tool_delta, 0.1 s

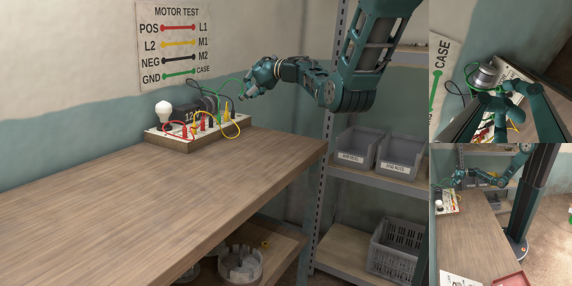R 96 244 1159, -58 65 50, 49 76 -42, 21, tips 0 30 106, 11 6 150, -12 7 150. Base. Camera 359, 0 34 94, 100 -1 0

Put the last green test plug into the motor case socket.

R502509519500500500485t500500500i482489488m518490488 B500500500
